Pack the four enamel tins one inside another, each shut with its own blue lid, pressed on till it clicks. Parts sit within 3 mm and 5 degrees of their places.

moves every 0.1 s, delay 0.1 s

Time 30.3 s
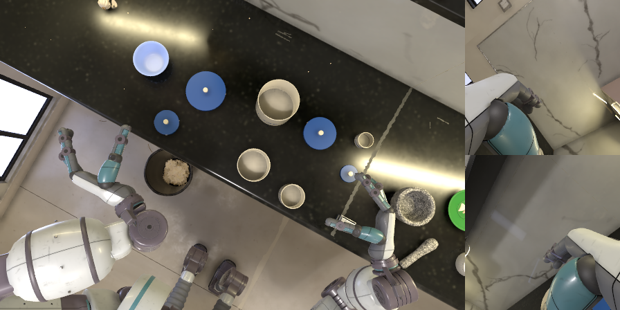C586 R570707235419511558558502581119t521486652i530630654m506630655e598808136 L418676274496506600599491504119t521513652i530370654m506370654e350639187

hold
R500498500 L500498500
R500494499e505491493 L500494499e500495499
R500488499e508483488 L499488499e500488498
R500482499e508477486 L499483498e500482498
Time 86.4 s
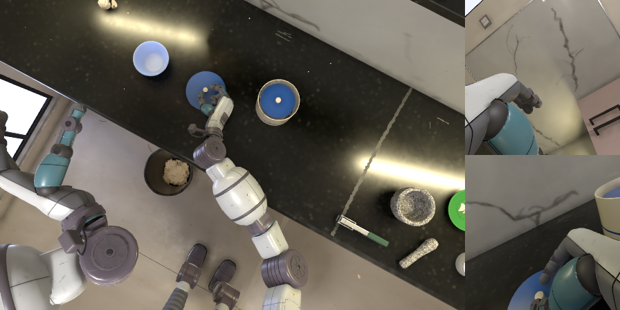C586 R472779325453556568582499557012t522536653i523582655m509554593e537755176 L418622274496506600599490504119t521513652i530370654m506370654e354579181

R500502501500500501500t500505500i501495500
Rt499505500i500495500
Rt499499499i500495500
Rt499501500i500499500
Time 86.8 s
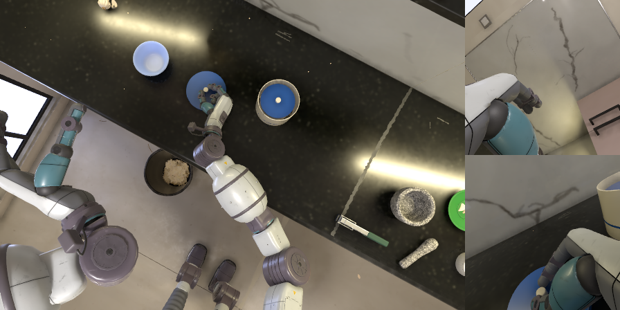C586 R471781326452556568582500557005t522540654i524576655m509554593e538753178 L418622274496506600599490504119t521513652i530370654m506370654e354580181

Rt500505499i501497499m500500499
Rt500510498i501494498m500500496
Rt500510497i501493497
Ri501493498m500500496
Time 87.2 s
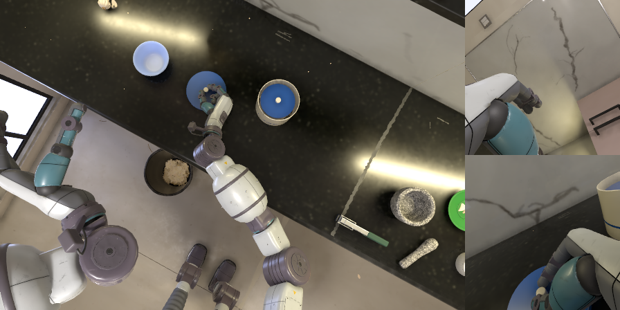C586 R471781326452556568582500557003t522541654i524575655m509554592e538753178 L418622274496506600599490504119t521513652i530370654m506370654e354580181

Rt500509498i501492498m500500496
R501498500m500500496
R506486499500498500500m500500496e520485506
R513471498500495500500t500507498i501493498m500500496e535476508
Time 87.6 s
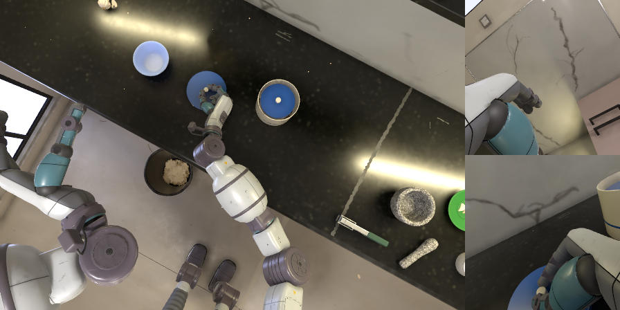C586 R472781326452556568582500557002t521542653i524575655m509554586e540751179 L418622274496506600599490504119t521513652i530370654m506370654e354580181

R520457497500492500500t501506498i501494498m500500496e543472506
R523452495500490500500t501507498i501493498m500500497e544473502
R528449495500489500500t501508498i501492498m500501497e547470499
R532452494500489500500t502509498e548468496
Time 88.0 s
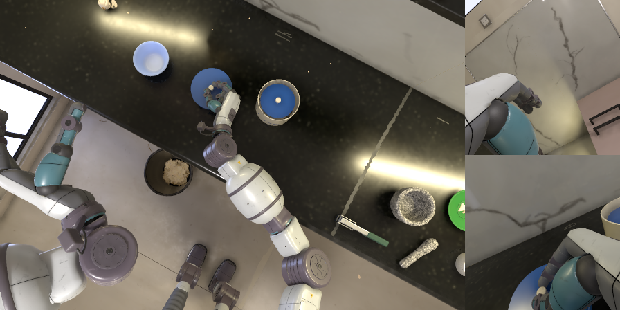C586 R478766325447556563576500565003t521541653i524575655m509555581e554743180 L418622274496506600599490504119t521513652i530370654m506370654e354579181

R539461492500489500500t502510497i502491497m500501498e551469491
R546470490500489500500e549475484
R552482489500489500500
R555490489500488500500
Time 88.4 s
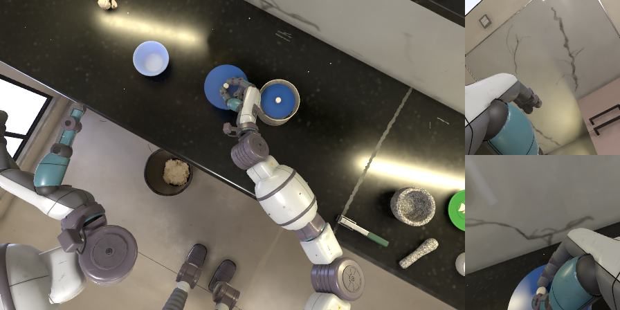C586 R493750321438557554566500575003t521542653i524575655m509556579e573732176 L418622274496506600599490504119t521513652i530370654m506370654e354580181

R556497488500488500500e547469478
R556499488500489500500e544463479
R554500488500489501500e539458482
R552499489500490501500e534453485
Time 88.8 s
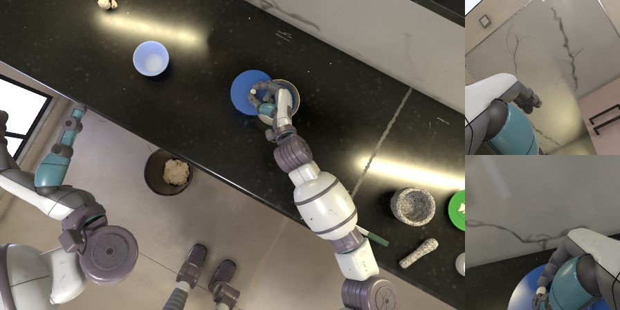C586 R515749316431557544553499585003t522542653i525575655m509556579e592720167 L418622274496506600599491504119t521513652i530370654m506370654e354580181

R548501491500491500500e527456489
R542500492500492500500e518473490
R539500493500493500500e511498487
R534502493500495500500e506512486
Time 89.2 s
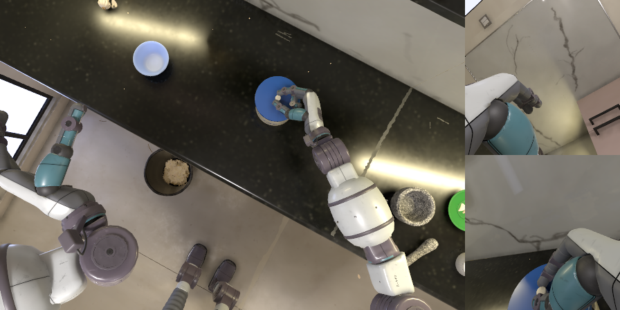C586 R535749311425557534541500591003t522542653i525575655m509556579e603705161 L418622274496506600599491504119t521513652i530370654m506370654e354579181

R528505493500496500500e503515488
R517502496
hold
R500500500
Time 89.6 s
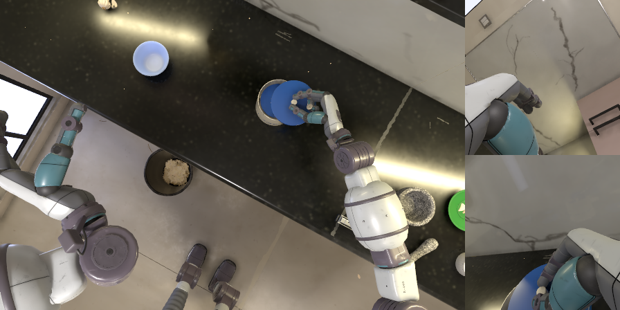C586 R546750308423556530536499593003t522542653i525575655m509556579e605709156 L418622274496506600599491504119t521513652i530370654m506370654e354579181

hold
R499500500
R491502504497500501500
R481503508495500502500
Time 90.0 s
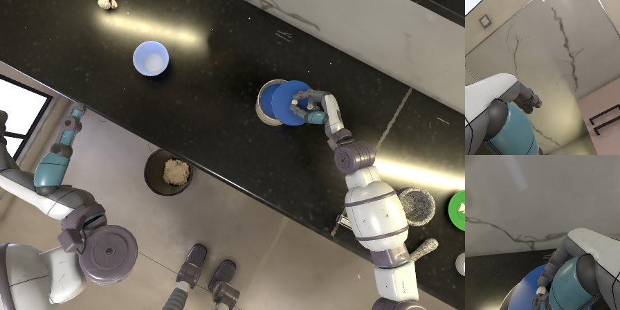C586 R546750308423556530536500593003t522542653i525575655m509556579e605710156 L418622274496506600599490504119t521513652i530370654m506370654e354579181

R475503510496500501500
R475504509t503510498i501491498
R482503506
R491503502
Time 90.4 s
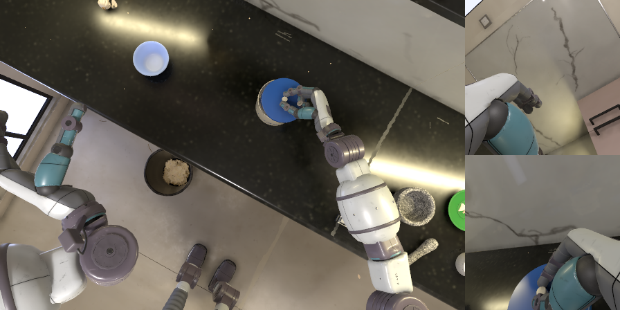C586 R537752312422557527536505593003t522542653i524575655m509556579e601709162 L418622274496506600599490504119t521513652i530370654m506370654e354579181

R499502500
R501503500
R500505500e499500501
R499506500e499500501
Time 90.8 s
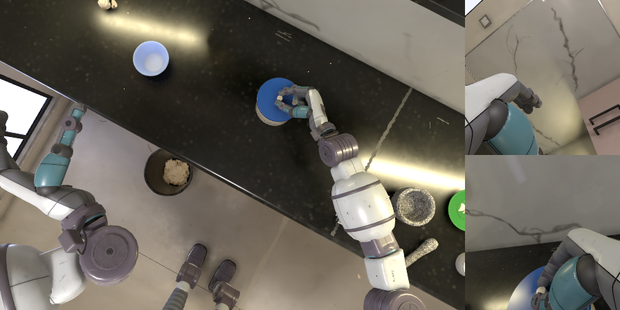C586 R535753312422557527536505593003t523542654i524575655m509556579e600709164 L418622274496506600599491504119t521513652i530370654m506370654e354579181

Re500501501
R500502500
hold
hold
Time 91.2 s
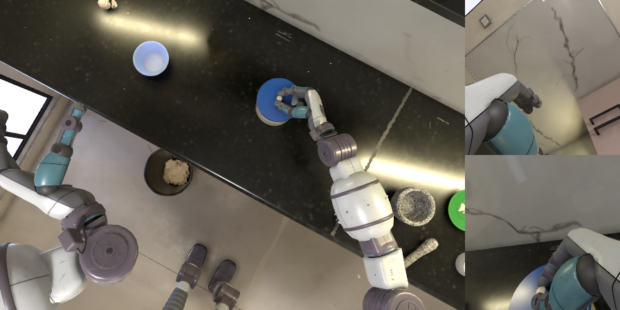C586 R535755313422557527536505593003t522542654i524575655m509556579e599710164 L418622274496506600599490504119t521513652i530370654m506370654e354580181

hold
hold
R500504500
R500508500
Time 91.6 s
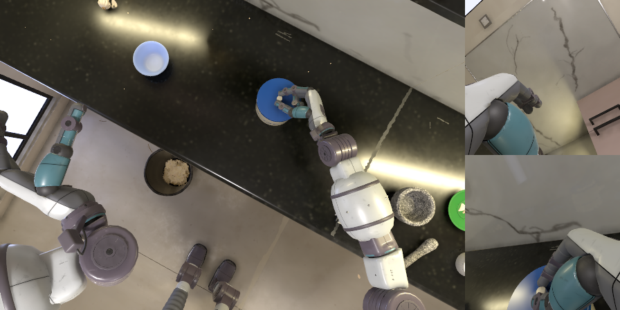C586 R535755313422557527536505593003t523542654i524575655m509556579e599709164 L418622274496506600599490504119t521513652i530370654m506370654e354580181

R500511499
R500514499
R499517500
R499520500t498510497
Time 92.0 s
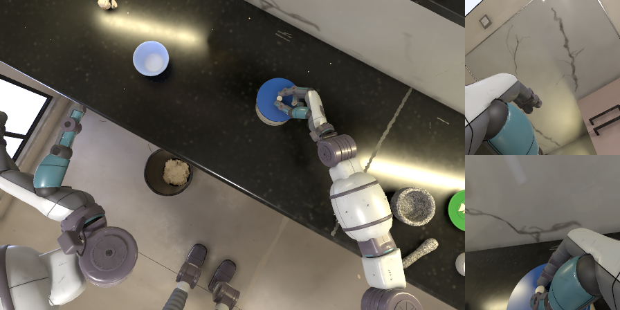C586 R535756313422556528536504593003t525542654i525575655m509556579e599711164 L418622273496506600599490504119t521513652i530370654m506370654e354579181

R499520500
hold
hold
R498510500
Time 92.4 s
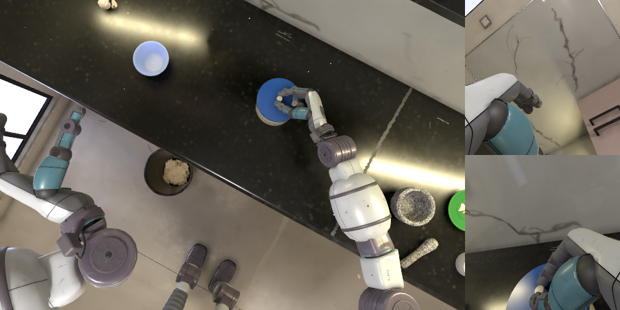C586 R535757313422555529536503593003t526542654i526574655m509556579e598713163 L418622273496505600599490504119t521513652i530370654m506370654e354579182

R498502500e503490502
R498498500
R499496500
R499496500
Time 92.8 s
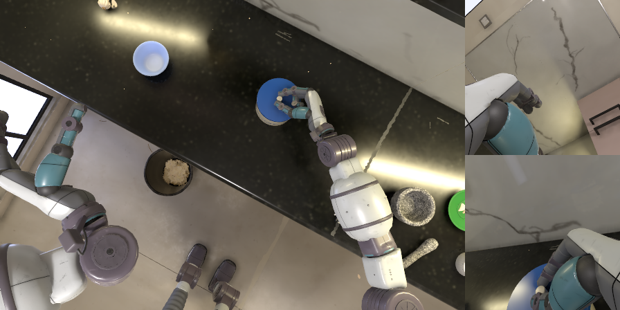C586 R535756313422556528536504593003t523542653i525575655m509556579e599710164 L418622274496506600599491504119t521513652i530370654m506370654e354580181

hold
hold
hold
R500498500t502507498i501492498
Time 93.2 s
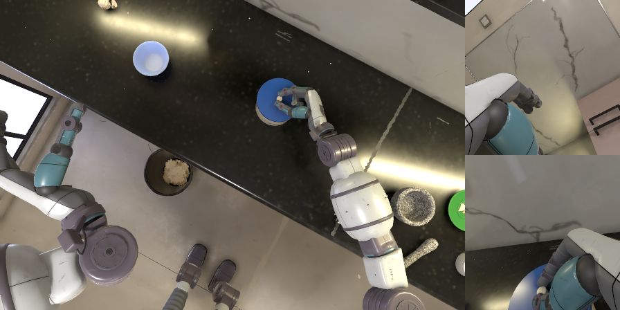C586 R535756313422557527536505593003t521542653i524575655m509556579e599710164 L418622274496506600599490504119t521513652i530370654m506370654e354580181

R500497500t501502499i500497499
R500496500t501500500i500501500
R500496499t501500500
R501497499t501500500i500502500
R501496499t500497500i500503500m500500502
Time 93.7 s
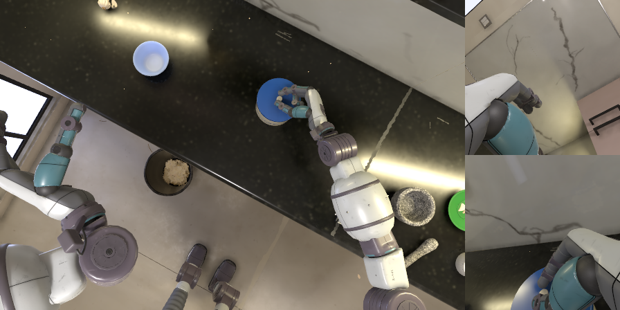C586 R535754313422557527536504593004t521542653i524576655m509556579e600709164 L418622274496506600599490504119t521513652i530370654m506370654e354580181

R500489500t500494500i499505500m500501505
R501483500t500491500i499508500m500498508
R505476498t500491500i499507500m500496507e507485498
R511471495m500499507e510483494
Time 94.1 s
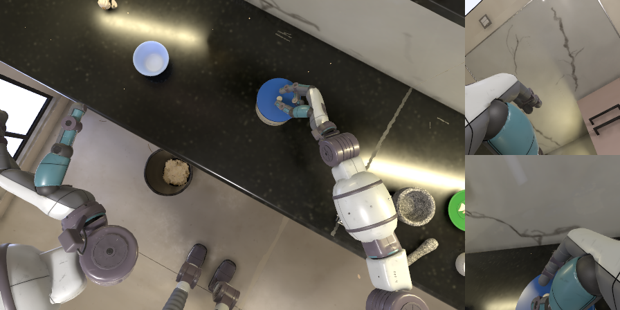C586 R535749313422557527536505593011t521536653i523581655m509556584e601707164 L418622274496506600599490504119t521513652i530370654m506370654e354580181

R520464493m500501506e513483489
R529464490t500499500e515485485
R537467487e516488482
R539473486e515493481
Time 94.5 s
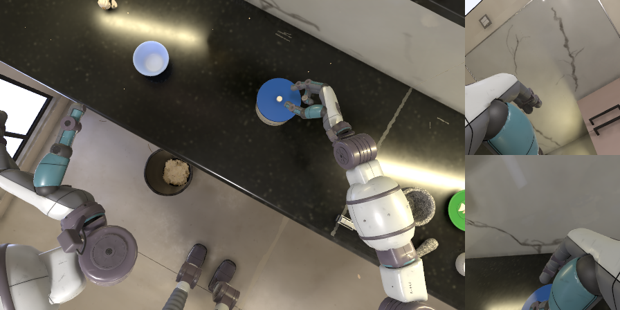C586 R543736310423557528536504593019t521530653i523586655m509554592e606699160 L418622274496506600599490504119t521513652i530370654m506370654e354579181

R535479488e512496483
R527485491e509497487
R515491495
hold
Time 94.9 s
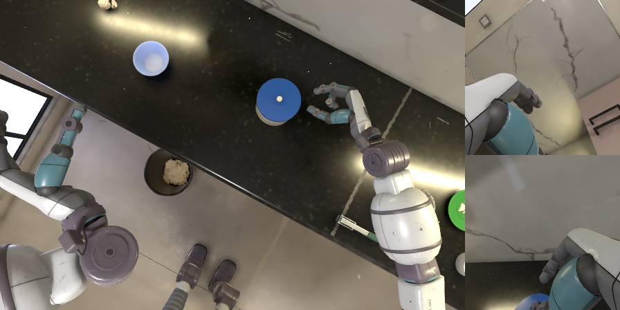C586 R557726305422557527536504593019t521530653i523586655m509555592e611697152 L418622274496506600599490504119t521513652i530370654m506370654e354580181

hold
hold
hold
hold
